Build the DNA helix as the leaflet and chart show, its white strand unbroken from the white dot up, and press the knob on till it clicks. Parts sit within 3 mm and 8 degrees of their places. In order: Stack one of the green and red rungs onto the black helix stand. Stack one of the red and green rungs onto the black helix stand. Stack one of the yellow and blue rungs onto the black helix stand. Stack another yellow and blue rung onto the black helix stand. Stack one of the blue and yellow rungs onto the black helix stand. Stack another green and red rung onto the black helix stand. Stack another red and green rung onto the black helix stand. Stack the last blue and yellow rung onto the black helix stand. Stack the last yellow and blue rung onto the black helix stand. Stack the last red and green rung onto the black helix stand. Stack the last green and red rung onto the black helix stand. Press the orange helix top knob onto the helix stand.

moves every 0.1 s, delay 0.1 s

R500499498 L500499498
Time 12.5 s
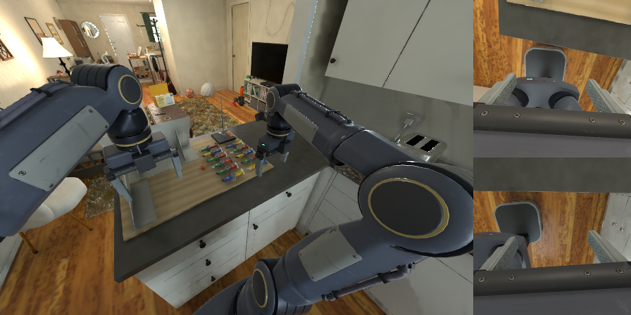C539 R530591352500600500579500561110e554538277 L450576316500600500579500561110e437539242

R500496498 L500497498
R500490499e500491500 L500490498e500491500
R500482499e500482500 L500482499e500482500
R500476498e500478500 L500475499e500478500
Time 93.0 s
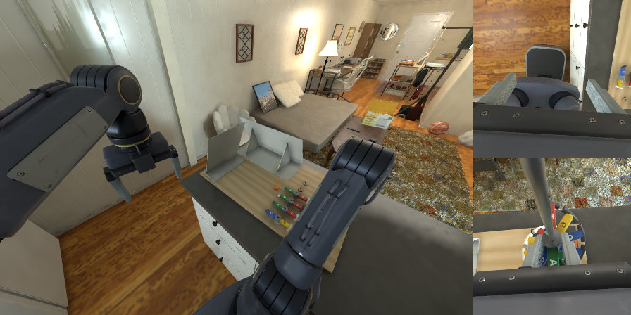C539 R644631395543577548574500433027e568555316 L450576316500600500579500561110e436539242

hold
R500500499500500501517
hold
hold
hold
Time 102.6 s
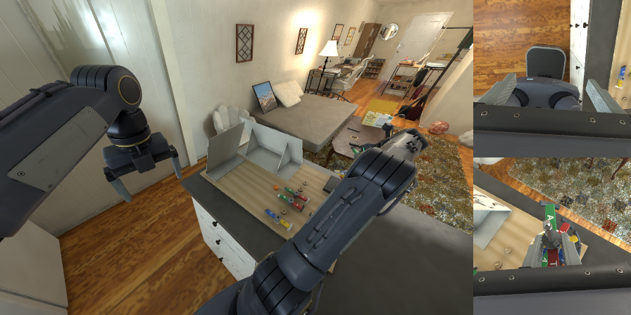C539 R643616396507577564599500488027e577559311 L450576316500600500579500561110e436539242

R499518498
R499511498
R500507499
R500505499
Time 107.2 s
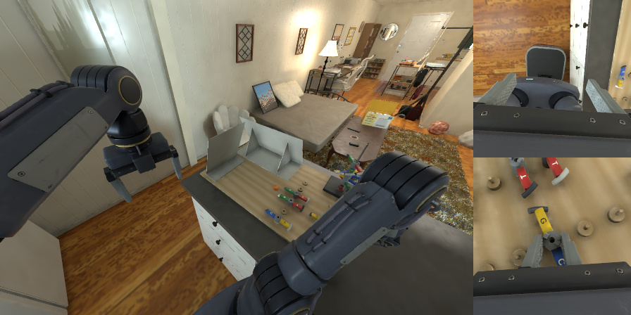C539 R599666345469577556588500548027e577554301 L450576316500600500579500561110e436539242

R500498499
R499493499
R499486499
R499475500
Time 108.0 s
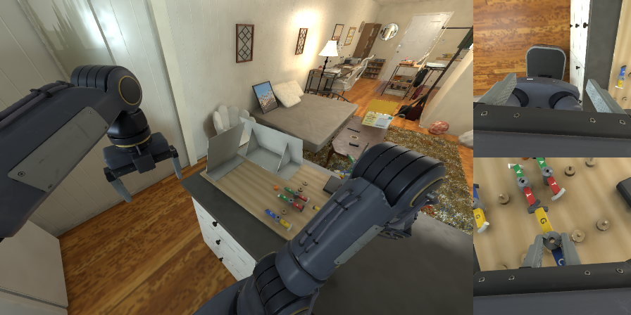C539 R599651346471577557589500546026e566547299 L450576316500600500579500561110e436539242

R509442523500512500500
R513445526501514500500
R517446529501516500500
R521448530501518500500
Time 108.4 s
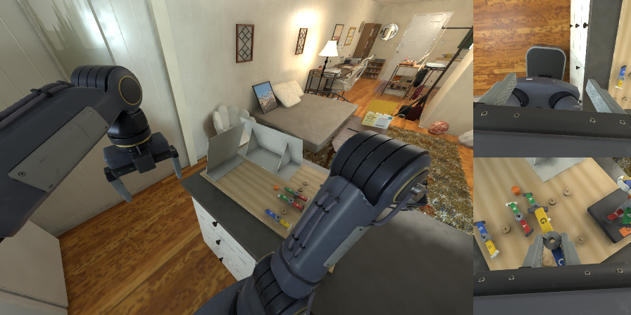C539 R603626357480577560595500531026e553540295 L450576316500600500579500561110e436539242

R525450532500519500500
R529453534500520500500
R533457534501519500500
R536461535501517500500
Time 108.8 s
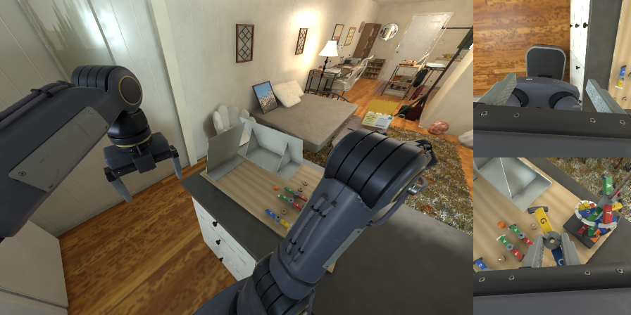C539 R614605371497578563600500504026e551539294 L450576316500600500579500561110e436539242

R540465535501516500500
R542472534501513500500e536522519
R544477534501510499500
R540485526501506499500
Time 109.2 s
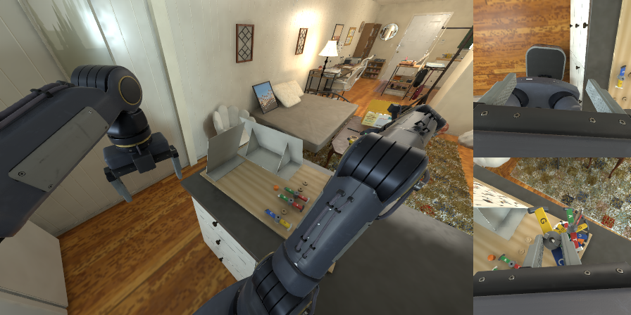C539 R630590387511577562598500482026e562545301 L450576316500600500579500561110e436539242

R530491520501503500500
R517499510
R506505503
hold
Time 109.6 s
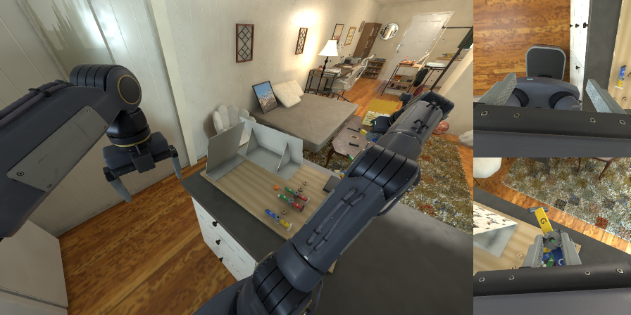C539 R643587396515577562597500476026e575557310 L450576316500600500579500561110e436539242

R499501498
R500499498
hold
R500499498
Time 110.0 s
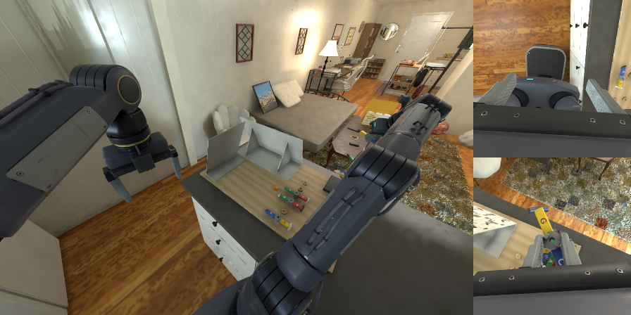C539 R643588396515577562597500476026e575557310 L450576316500600500579500561110e436539242

R500500498
R500501498
R500503498
R500504498
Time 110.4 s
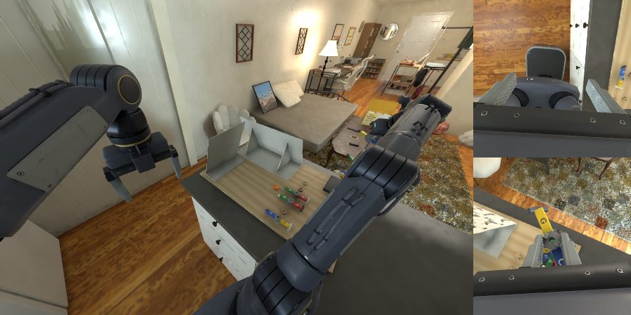C539 R644589396515577562597500476026e575557310 L450576316500600500579500561110e436539242

R499504498
R499504498
R499504498
R500505498
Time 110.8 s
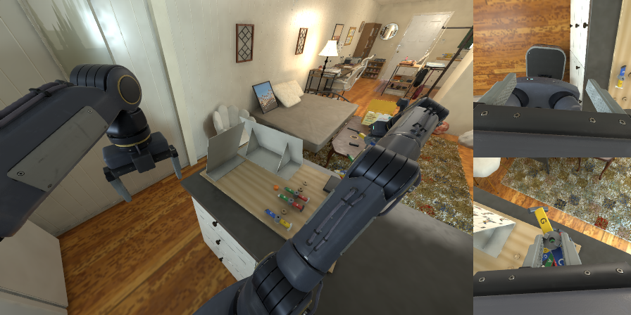C539 R644591396515577562597500476026e575557310 L450576316500600500579500561110e436539242

R500505499
R500505499
R499505498
R499506498
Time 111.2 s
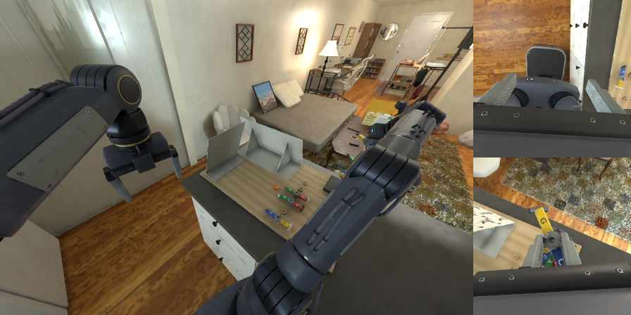C539 R644593396515577562597500476026e575556310 L450576316500600500579500561110e436539242

R499507498499500500500
hold
hold
hold
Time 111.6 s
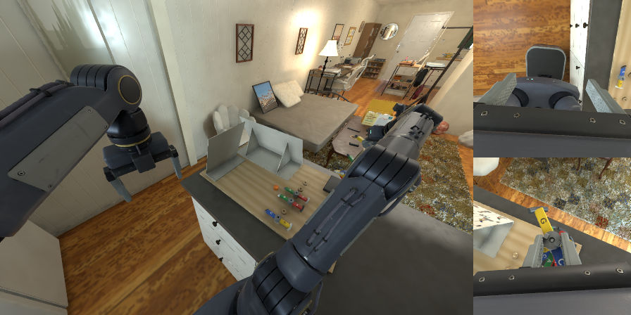C539 R644595396515577562597500476026e574556309 L450576316500600500579500561110e436539242

R500504498500496500500
R500510499500491500500
R500516499501486500500
R499518499501484500500
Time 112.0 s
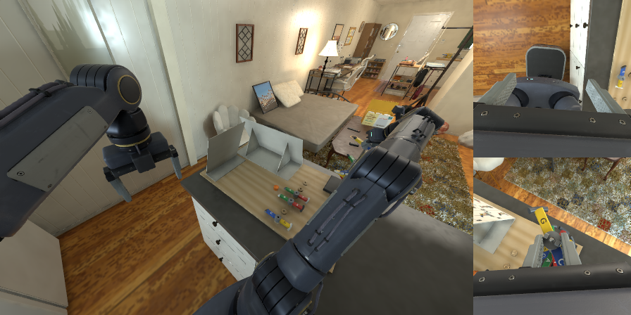C539 R644598396510577563599500485026e576558310 L450576316500600500579500561110e436539242

R499520498500483500500
R499520498500483500500
R499520499500485500500
R499519499500488500500
